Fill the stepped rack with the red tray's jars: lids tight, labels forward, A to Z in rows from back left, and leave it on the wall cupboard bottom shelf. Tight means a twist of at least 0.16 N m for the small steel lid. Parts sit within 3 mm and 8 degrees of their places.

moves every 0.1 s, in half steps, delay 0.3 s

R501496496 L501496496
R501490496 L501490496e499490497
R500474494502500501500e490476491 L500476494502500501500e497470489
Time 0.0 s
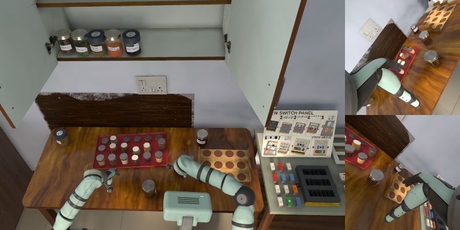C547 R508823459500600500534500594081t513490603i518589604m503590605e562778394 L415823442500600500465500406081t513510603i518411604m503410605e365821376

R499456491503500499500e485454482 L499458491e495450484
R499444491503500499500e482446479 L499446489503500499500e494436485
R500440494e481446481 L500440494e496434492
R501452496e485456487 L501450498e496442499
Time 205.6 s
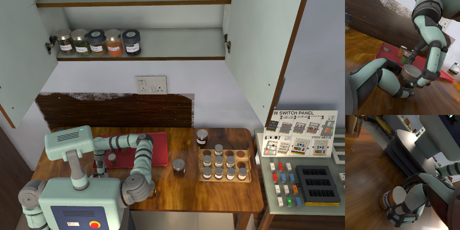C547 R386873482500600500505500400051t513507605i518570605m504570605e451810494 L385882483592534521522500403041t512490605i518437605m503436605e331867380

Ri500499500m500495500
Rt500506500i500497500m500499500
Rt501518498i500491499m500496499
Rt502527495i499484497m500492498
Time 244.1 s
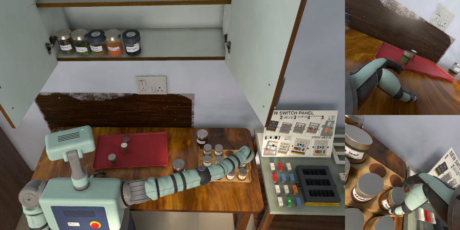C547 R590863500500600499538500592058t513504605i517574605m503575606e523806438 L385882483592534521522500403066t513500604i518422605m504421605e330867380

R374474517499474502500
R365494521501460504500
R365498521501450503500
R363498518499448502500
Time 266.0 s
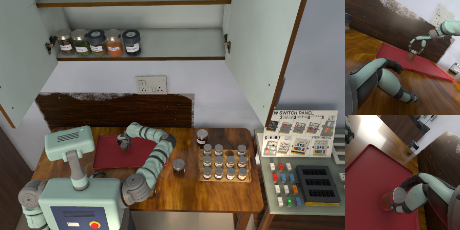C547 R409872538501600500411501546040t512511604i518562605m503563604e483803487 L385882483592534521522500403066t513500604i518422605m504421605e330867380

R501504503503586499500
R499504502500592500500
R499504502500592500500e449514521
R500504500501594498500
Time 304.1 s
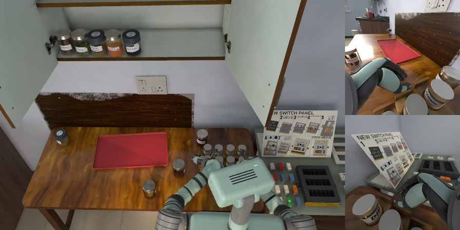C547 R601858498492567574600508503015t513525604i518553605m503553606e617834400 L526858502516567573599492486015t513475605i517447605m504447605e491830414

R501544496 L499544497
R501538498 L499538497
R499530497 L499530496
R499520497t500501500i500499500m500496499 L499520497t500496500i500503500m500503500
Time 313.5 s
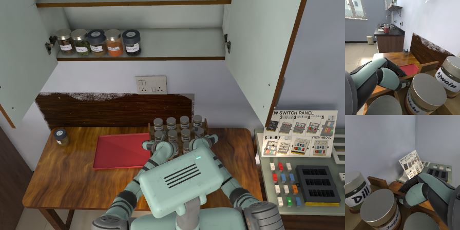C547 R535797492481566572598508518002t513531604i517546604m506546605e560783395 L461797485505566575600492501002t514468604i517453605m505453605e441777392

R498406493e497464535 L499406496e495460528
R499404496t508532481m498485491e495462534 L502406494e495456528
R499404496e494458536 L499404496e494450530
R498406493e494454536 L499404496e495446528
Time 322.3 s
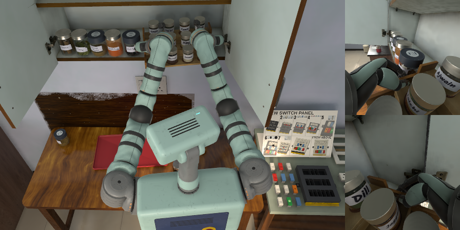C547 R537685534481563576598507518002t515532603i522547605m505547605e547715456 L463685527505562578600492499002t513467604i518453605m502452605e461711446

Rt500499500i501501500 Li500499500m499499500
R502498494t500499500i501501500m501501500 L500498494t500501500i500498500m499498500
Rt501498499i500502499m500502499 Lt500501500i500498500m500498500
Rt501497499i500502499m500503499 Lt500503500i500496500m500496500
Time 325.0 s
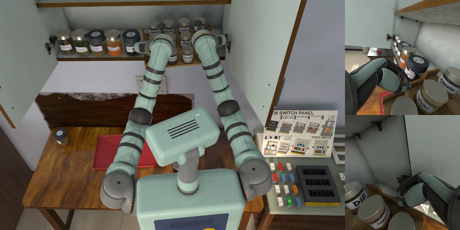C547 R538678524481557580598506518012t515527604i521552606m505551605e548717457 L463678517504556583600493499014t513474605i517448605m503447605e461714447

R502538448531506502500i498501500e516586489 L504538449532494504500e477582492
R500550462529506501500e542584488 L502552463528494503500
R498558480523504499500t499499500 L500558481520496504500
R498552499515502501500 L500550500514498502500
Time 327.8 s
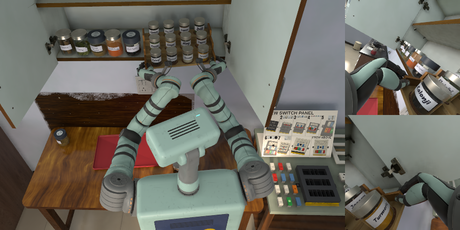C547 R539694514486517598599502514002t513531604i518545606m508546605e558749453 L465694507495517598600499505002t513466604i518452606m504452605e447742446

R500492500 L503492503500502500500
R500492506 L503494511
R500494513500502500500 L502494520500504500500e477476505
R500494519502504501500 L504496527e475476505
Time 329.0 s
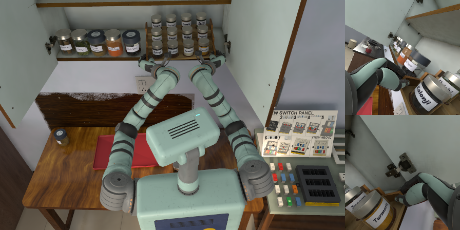C547 R540693524491517598600502509002t513531604i518545606m505546605e559744455 L466693521500518598600499500002t513466604i518452606m504452605e444734448

R501494511m500488494 L505496516502504501500
R501492504503500499500 L503494509
R500494500 L501494503
R499496497502500501500m498487493 L501496498
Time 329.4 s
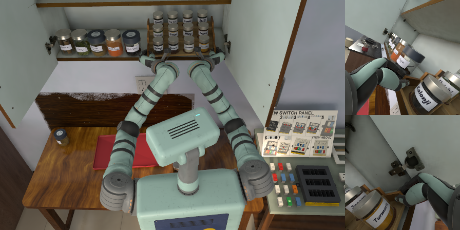C547 R541693530494518598600502506002t513531604i518545606m503546605e558741456 L466693529503518598600499497002t513467604i518452606m504452605e446733448

R497498495 L501500496
R497498495 L501500496
R499498496 L501500496
R499500496 L501500496
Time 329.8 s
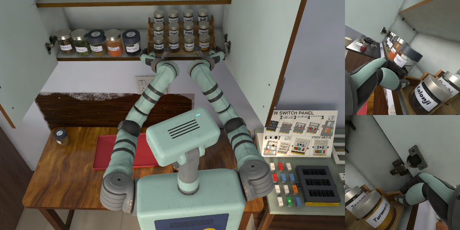C547 R541693531494517598600502505002t514531604i518545606m507546605e558741456 L467693531504517598600499496002t513467604i518452606m504452605e447732448

Rt504524489i498482492m499491496 Lt503478490i498517492m500508496
R499496496t501506498i500496498m500498499 Lt500495498i499504498m500502499
Rt500499500i500501500m500501500 L499496496t500501500i499499500m500499500
Rt500499500i499501500m501501500 Lt499501500i499499500m500499500
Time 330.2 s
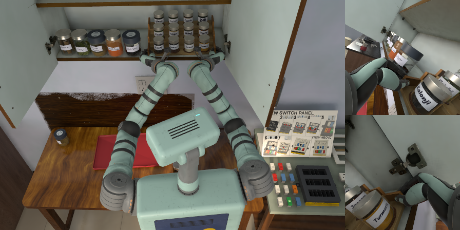C547 R541694531494517598600502505002t513531604i518545606m505546605e558742456 L466694531504517598600499496002t513467604i518452606m504452605e447733448

Rt500499500i499501500m500502500 Lt500501500i500498500m500498500
Rt500498500i500502500m500502500 Lt500502500i500498500m500498500
Rt500495499i500508499m500506499 Lt500505499i499495499m500495499
R501496496i500507499m499505500 Lt500505500i499497499m500497500
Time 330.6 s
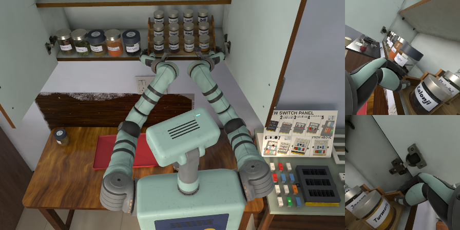C547 R541694531494517598600502506007t513529605i518548607m506548606e558742456 L466694531504517598600499496006t513469604i519450606m503450606e447733448

Rt500498500i500504499m499502500 Lt500503500m500499500
R501496496i500500499m498501500
Li500501500
Rt500501500i500499500
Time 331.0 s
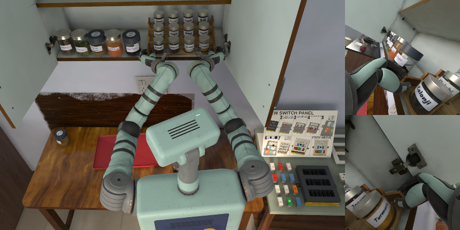C547 R541694531494517598600502506016t513525604i518554606m505552605e558742456 L466694531504517598600499496014t513473604i518447605m503446605e447733448

Rm499501500
R502498488 L502496488
R501498477 L501496477e489500501
R502496463m500502501e507508498 L500496462
R500496448t500499500i500501500m500504501e508514496 L500496449t500502500i500498500m500499500
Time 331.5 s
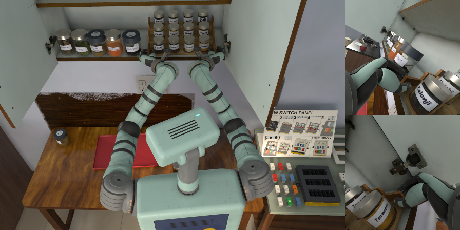C547 R541694531494517598600502506015t513526604i518553605m503552605e558741456 L466694531504517598600499496014t513474604i518447605m503447605e447733448

R502496435t500493500i500507500m500509500 L500496437t500508500i500493500m500493500
R500496430 L498496430i500492500
R496498436t500494500i500506500 L499498434m500494500
R493498443 L497498444
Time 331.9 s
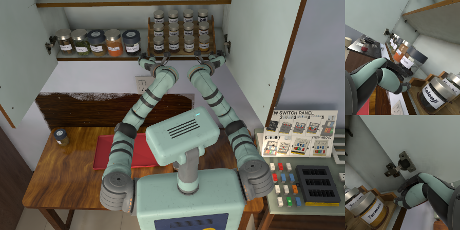C547 R541694524494516598600502506015t513526604i518553605m503554606e559744455 L466694524505517598600500495015t513474604i518447605m503447605e443735448

R495498463m501500500 L497498463498500499500e505514497
R499498485 L499498485e509510499
hold
hold
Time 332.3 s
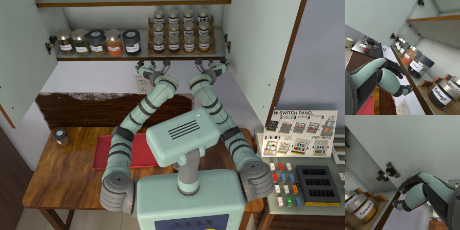C547 R541694510494516598600502506030t513519604i518560605m503561605e555750453 L466694510505517598600500495029t513481604i518439605m503440605e440739447

hold
hold
R498496493
R496496492 L497496495
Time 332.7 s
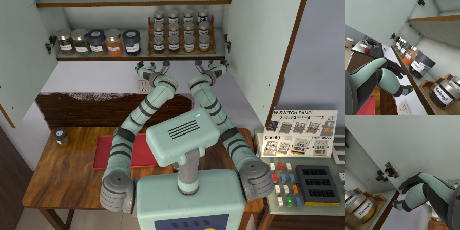C547 R540694509494517598600502506030t513518604i518561605m504561605e553751452 L466694509505518598600499495030t513482604i518439605m503439605e441740446

L497496495
hold
hold
hold
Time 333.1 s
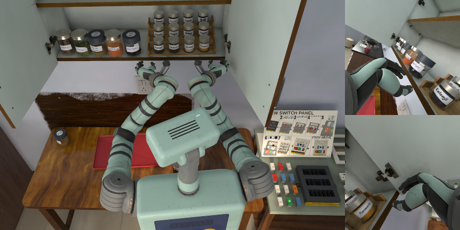C547 R540694508494517598600502506030t513518604i518561605m504561605e553751452 L466694508505518598600499495030t513482604i518439605m503439605e441740446

hold
hold
hold
hold
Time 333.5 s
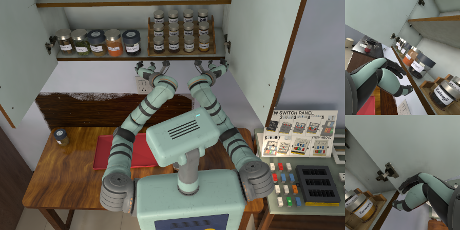C547 R540694509494517598600502506030t513518604i518561605m504561605e553751452 L466694508505518598600499495030t513482604i518439605m503439605e441740446

hold
hold
hold
hold
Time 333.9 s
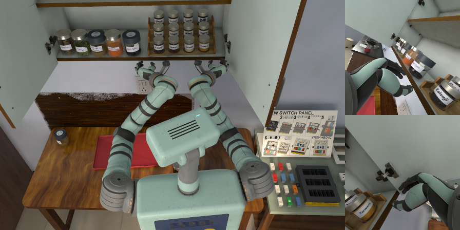C547 R540694508494517598600502506030t513518604i518561605m504561605e553751452 L466694508505518598600499495030t513482604i518439605m503439605e441740446

done
